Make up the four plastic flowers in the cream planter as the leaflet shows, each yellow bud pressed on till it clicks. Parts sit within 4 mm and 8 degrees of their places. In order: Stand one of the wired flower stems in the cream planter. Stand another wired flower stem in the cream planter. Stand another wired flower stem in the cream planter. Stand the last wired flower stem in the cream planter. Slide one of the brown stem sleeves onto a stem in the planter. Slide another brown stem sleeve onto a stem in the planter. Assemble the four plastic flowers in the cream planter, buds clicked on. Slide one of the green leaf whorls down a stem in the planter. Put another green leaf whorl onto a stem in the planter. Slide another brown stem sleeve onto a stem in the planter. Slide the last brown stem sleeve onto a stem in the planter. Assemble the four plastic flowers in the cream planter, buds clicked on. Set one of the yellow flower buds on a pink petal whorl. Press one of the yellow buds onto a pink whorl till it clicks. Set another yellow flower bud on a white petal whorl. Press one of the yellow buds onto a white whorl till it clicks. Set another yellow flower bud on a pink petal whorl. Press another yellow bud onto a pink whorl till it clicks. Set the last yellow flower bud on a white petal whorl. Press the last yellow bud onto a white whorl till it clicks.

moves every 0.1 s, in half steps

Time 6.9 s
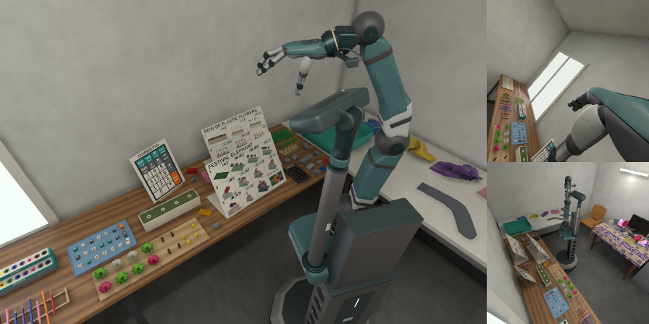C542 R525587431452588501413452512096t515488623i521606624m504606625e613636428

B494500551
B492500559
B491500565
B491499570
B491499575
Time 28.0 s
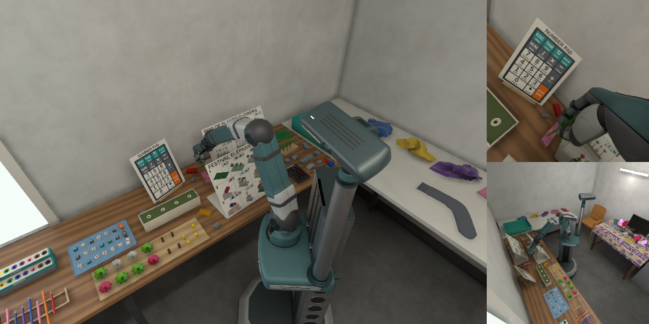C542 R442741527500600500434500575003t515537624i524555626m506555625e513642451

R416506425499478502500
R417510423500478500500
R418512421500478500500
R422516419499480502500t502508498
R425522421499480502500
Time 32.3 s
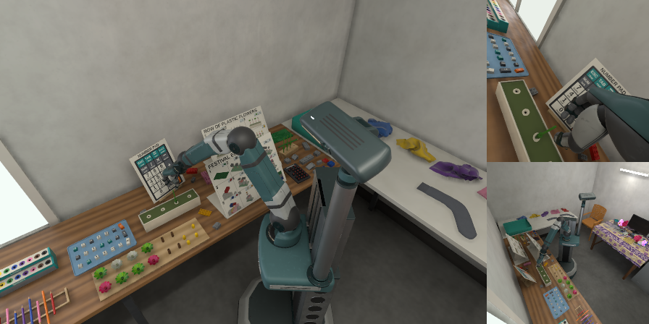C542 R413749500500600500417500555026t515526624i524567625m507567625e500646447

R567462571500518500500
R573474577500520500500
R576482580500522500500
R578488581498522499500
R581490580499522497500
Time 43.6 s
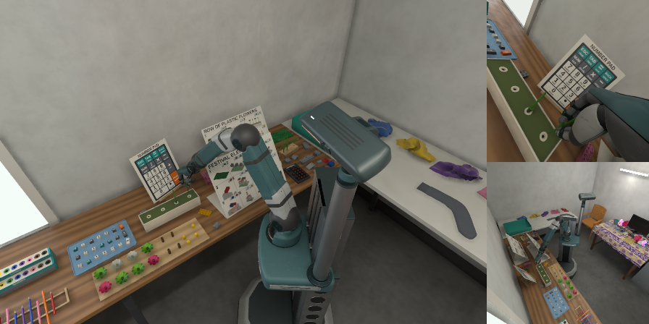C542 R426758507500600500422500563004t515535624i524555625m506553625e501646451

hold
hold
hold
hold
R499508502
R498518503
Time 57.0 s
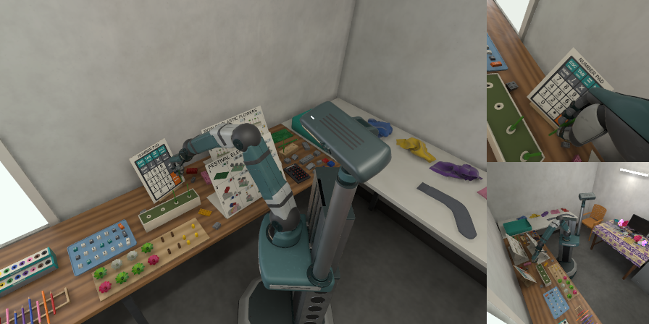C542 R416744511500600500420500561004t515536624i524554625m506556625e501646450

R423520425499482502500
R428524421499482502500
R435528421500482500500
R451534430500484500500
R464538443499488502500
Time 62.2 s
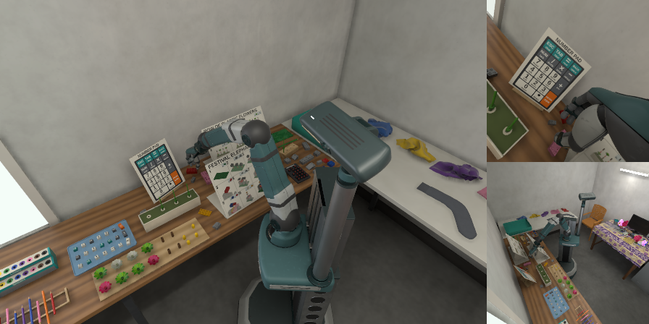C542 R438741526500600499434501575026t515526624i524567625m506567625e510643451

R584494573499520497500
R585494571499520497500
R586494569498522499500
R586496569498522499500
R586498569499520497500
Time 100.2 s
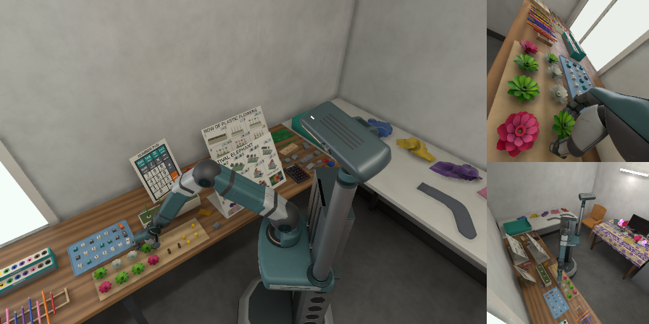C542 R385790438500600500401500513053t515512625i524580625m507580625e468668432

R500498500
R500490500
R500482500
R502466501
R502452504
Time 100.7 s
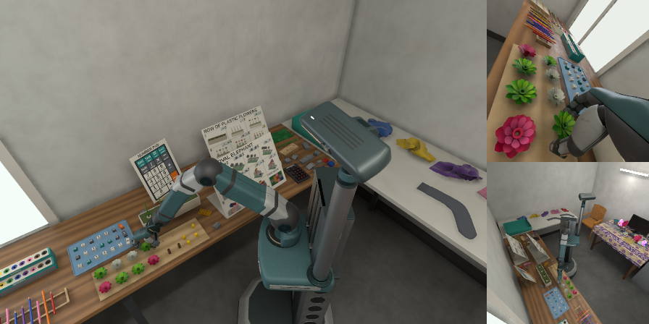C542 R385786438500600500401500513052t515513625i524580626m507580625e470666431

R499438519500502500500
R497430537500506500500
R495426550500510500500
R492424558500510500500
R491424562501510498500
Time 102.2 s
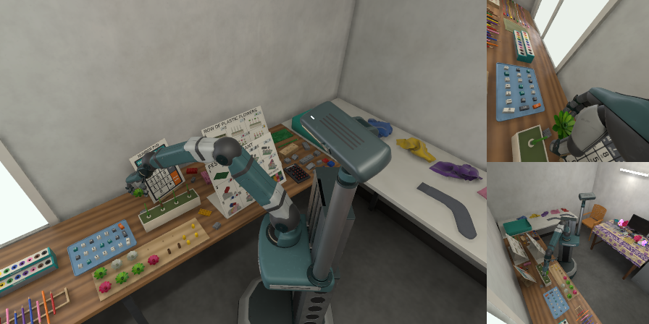C542 R380738476500600500406500534052t515513625i524580626m507580625e485653442

R501510503
hold
R500502500500500500500
hold
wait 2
R503518502
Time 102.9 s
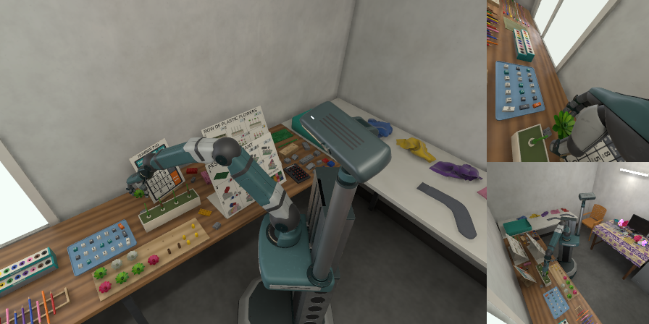C542 R380739476500600500406500534052t515513625i524580626m507580625e485653442

R505538503
R503552502
R502554501
R502542501
R500526500
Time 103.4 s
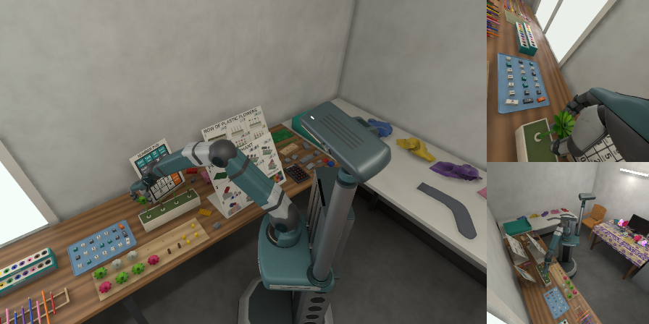C542 R381752477500600500406500534052t515513625i524580626m507580625e482657443

R501520498
R501524498
R498532499
R498538499
R498544499
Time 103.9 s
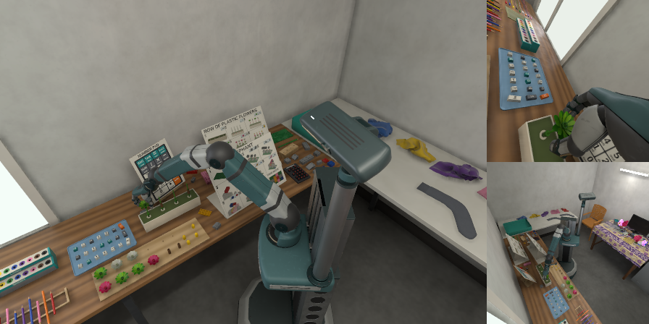C542 R381760477500600500406500534052t515513625i524580626m507580625e479660444

R498544499
R498542499
R498540499
R498530499
R500516500
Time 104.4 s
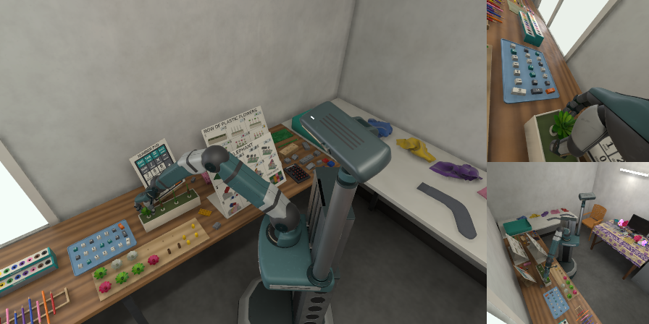C542 R380771476500600500406500534052t515513625i524580626m507580625e474665446

R500506500
hold
hold
R500498500t500494500i500506500m500507500
R500496500t500493500i500508500m500508500
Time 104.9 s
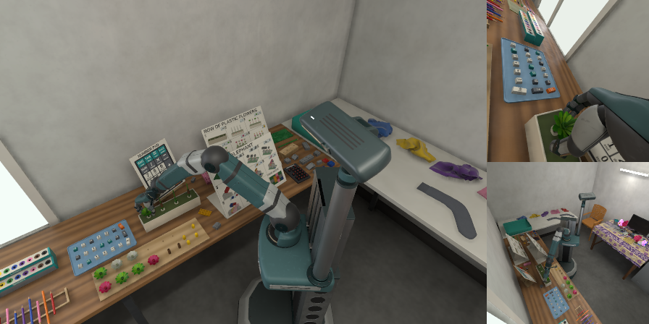C542 R380771476500600500406500534054t515512625i524581626m507581625e474665446

hold
R500498500i500503500
R500496500
R500494500
R500484500
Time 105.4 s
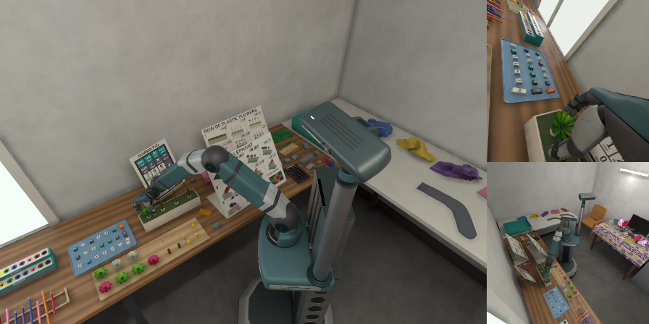C542 R380770476500600500406500534067t515506625i524588626m507588625e474665446

R500470500
R500452500
R500436500
R496424492500498500500
R489424478500496500500
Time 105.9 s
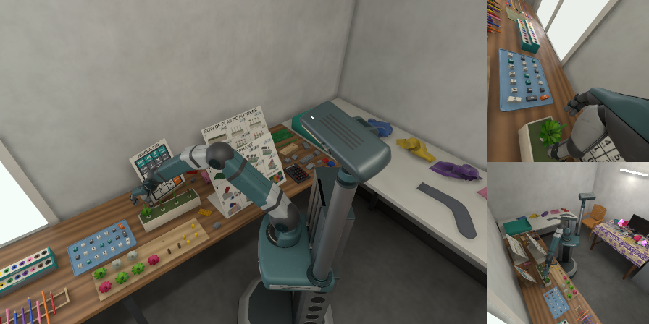C542 R379756476500600500406500534067t515506625i524588626m507588625e480659443

R472458449500490500500
R456500423500486500500
R450526411498484499500
R450530411500484500500
R451530410500484500500
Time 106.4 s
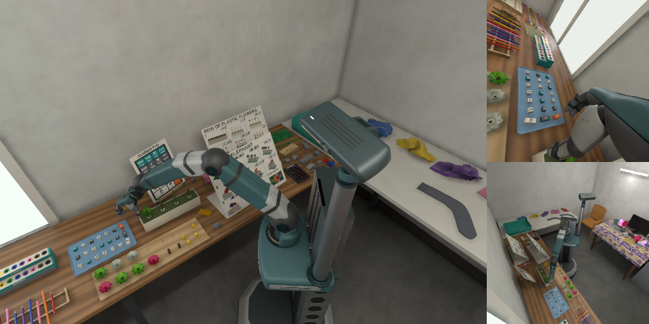C542 R369755457500600500402500522067t515506625i524588626m507588625e474662437

R449532409500484500500
R449532409499484502500
R452530408499486502500
R452530408499486502500
R451532410500486500500
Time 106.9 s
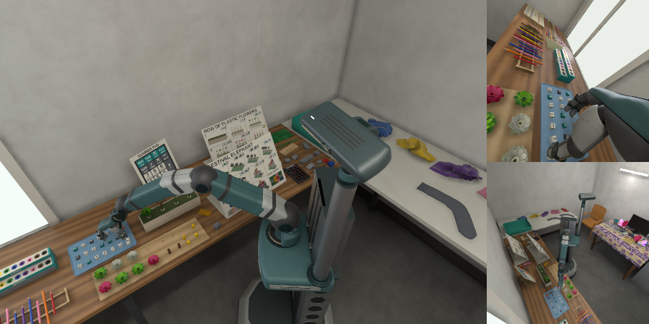C542 R355763432501600500400501507067t515506625i524588626m507588625e464674428

R451534413500486500500
R453536414501486503500
R461538427501490503500
R469538442499492502500
R482536466
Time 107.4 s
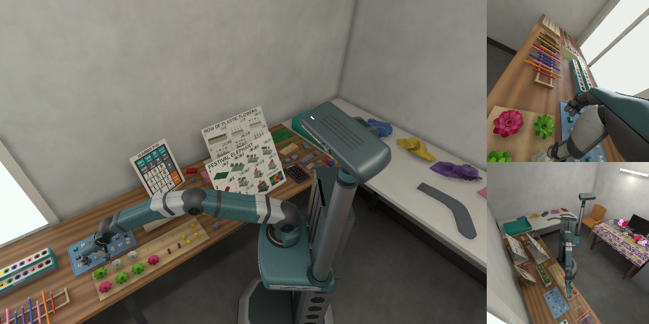C542 R343773411501600500400501496067t515506625i524588626m507588625e455692420

R492530487
R498518496
R501508498
R501504498
R500500500
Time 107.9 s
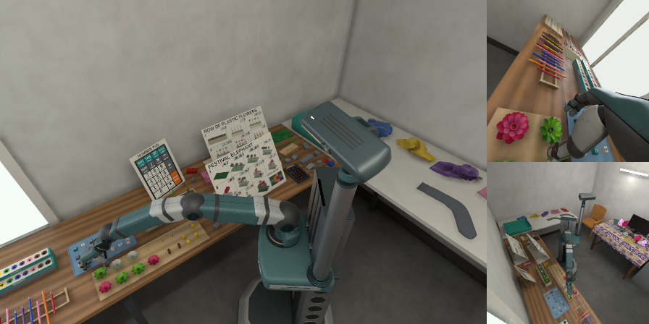C542 R342778409500600500400500495067t515506625i524588626m507588625e454696419

hold
hold
hold
R498508496500498500500m500499500
R495518494
R496530495
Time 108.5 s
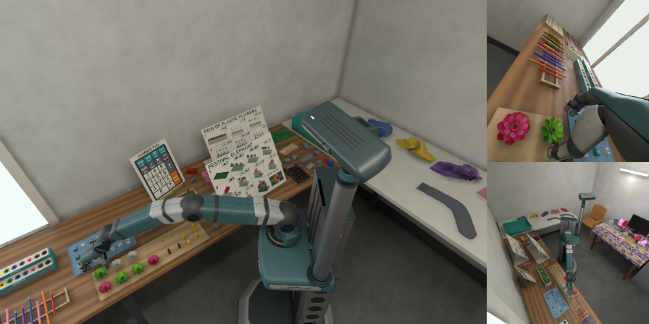C542 R341780409500600500400500495066t515506625i524588626m507587625e453698419

R498538499
R500538500
R502536501
R500524500
R500514500
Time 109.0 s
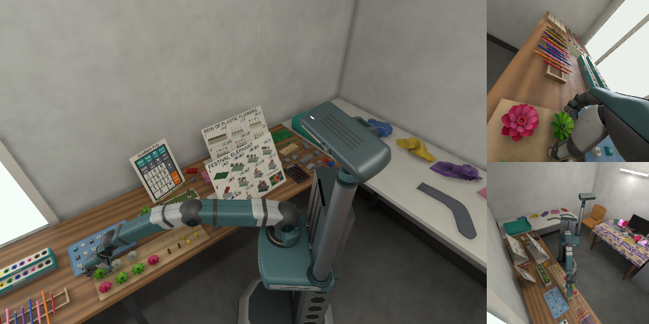C542 R341789409500600500400500495066t515506625i524588626m507587625e452704418

hold
hold
R500500500
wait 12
Rt500504500i500496500m500495500
hold
Ri500496500m500495500
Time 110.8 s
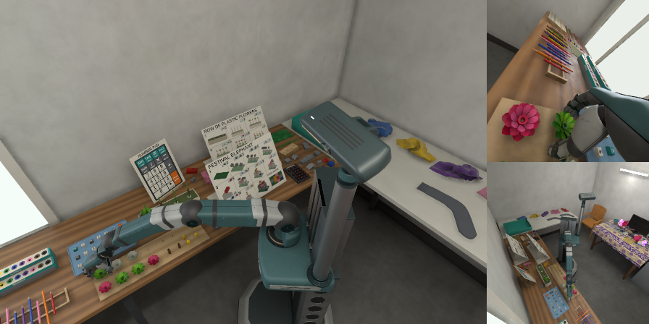C542 R341790409500600500400500495061t515508625i524585626m507583625e452705418

Rt500503500i500496500m500497500
Rt500504500i500496500
hold
Rt499500500i500499500m500499500
Rt500501500
Ri500499500m500499500
hold
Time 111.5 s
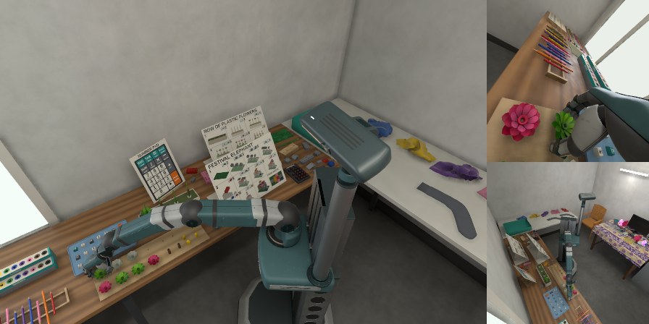C542 R341790409500600500400500495053t515513625i524580626m507580625e452705418

R500496500t500501500
R500486500
R501470503
R502454504
R511446515500502500500
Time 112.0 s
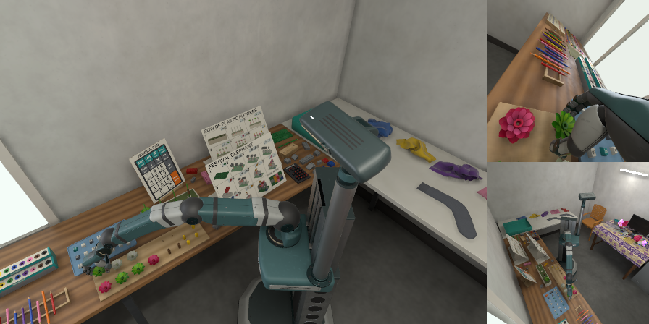C542 R341784409500600500400500495052t515513625i524580626m507580625e453700419

R527440535500506500500
R540440555500508500500
R551446567501510498500
R556454573501510498500
R558458577501512498500
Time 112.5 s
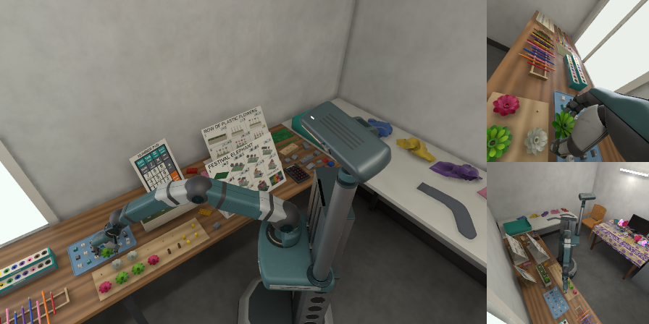C542 R353769424500600500400500502052t515513625i524580626m507580625e461678425

R558460577498514499500
R558460577498514499500
R558462577501512498500
R560462578501512498500
R559462580501514498500
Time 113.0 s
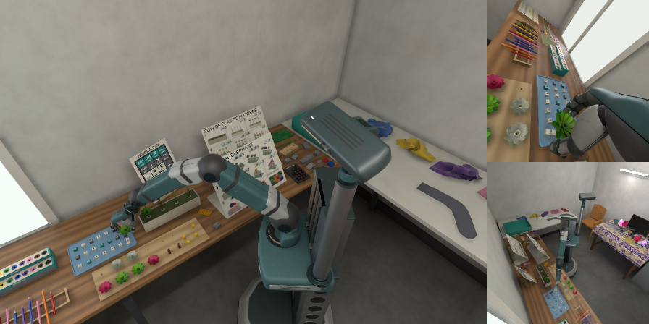C542 R368759442499600500401499514052t515513625i524580626m507580625e474661432

R560460578499516497500
R560460578499516497500
R560460578501514498500
R560460578500516500500
R560460578500516500500
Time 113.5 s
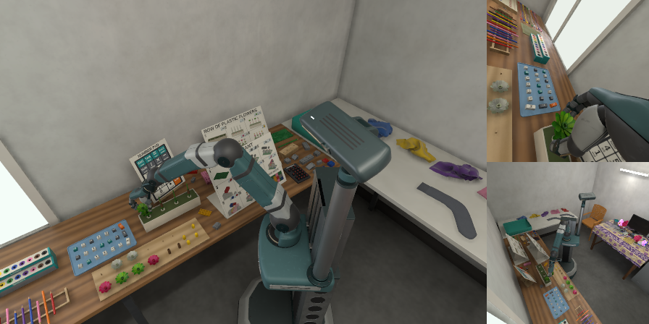C542 R386747465500600500405500530052t515513625i524580626m507580625e488650438

R560462578501516498500
R559462580501516498500
R559464580500518500500
R559466580500518500500
R556476578501518498500
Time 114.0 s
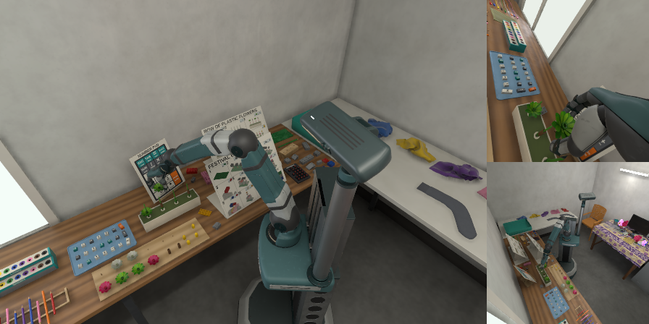C542 R402737486499600500411500545052t515513625i524580626m507580625e500644441

R549490570501516498500
R537504552501512498500
R519518528
R508522510500502500500
R504514505
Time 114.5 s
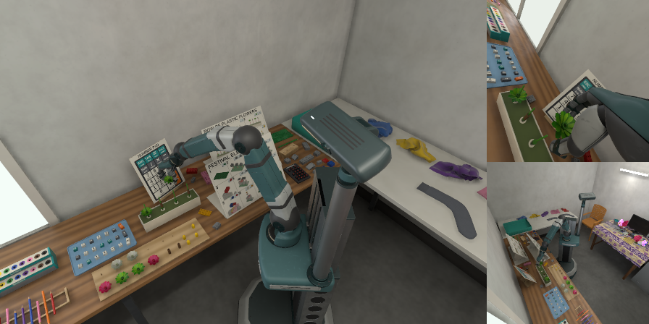C542 R410738496500600500415500553052t515513625i524580626m507580625e503643444

R502504504
hold
hold
R500500500
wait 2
R500520500
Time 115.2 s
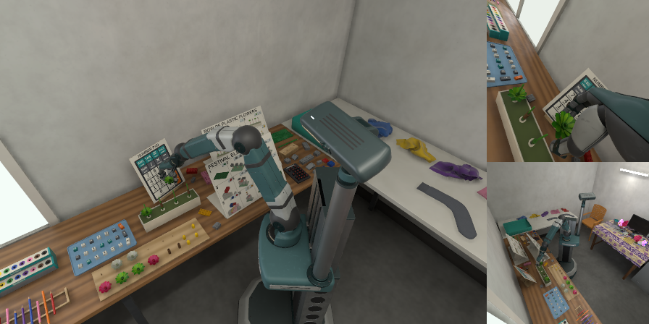C542 R410739497500600500415500553052t515513625i524580626m507580625e502644444

R500540500
R499552502
R500556500
R500542500500500500500
R500528500
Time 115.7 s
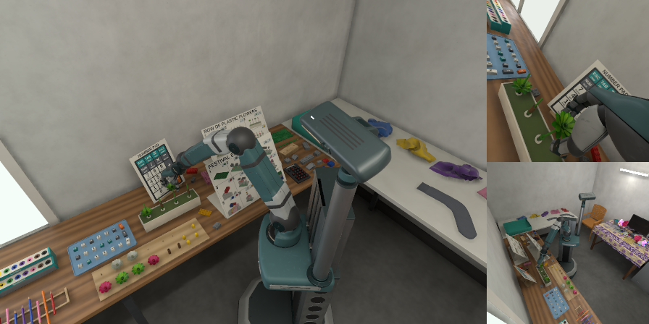C542 R410751497500600500415500553052t515513625i524580626m507580625e497647447

R501522498
R501524498
R500530500
R502540501
R500544500
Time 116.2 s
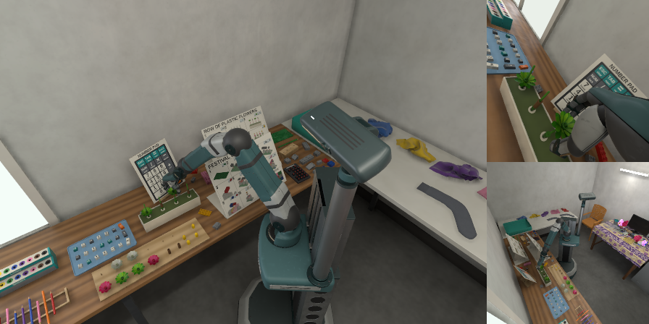C542 R410760497500600500415500553052t515513625i524580626m507580625e494650449

R500544500
R500544500
R500540500
R500528500
R500516500
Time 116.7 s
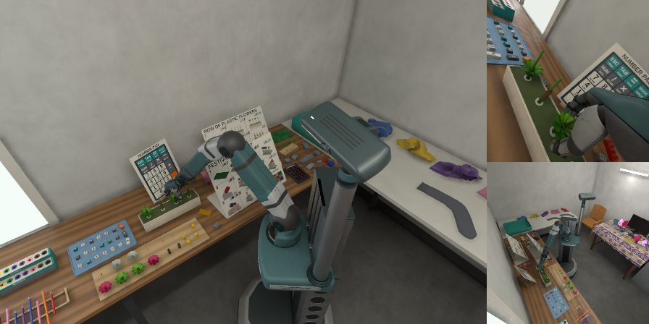C542 R410770497500600500415500553052t515513625i524580626m507580625e489654452

R500506500
hold
hold
Rt500493500i500508500m500508500
R500498500
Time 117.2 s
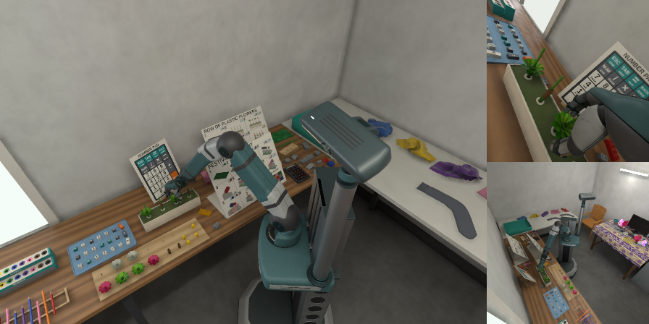C542 R410771497500600500415500553054t515512625i524581626m507581626e488655453

R500496500
hold
R500498500
R500494500
R500482500
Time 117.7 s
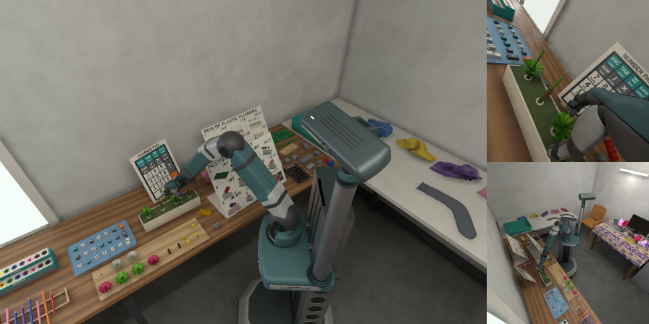C542 R410770497500600500415500553066t515506625i524588626m507587625e489654452

R502470501
R502450501
R499434497
R495420489500498500500
R487418476500494500500
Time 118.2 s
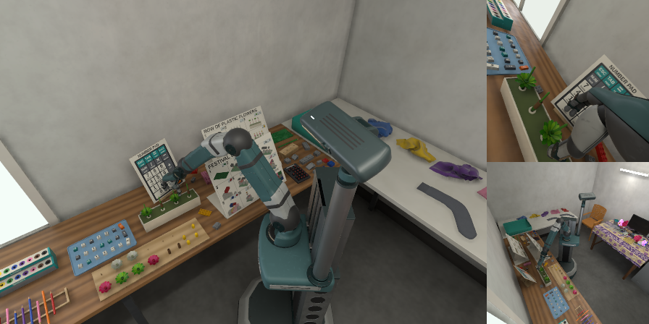C542 R410758496500600500415500553067t515506625i524588626m507587625e496648448

R473444445500488500500
R459480415498482499500
R452504404498480499500
R452516401500478500500
R454522402500478500500
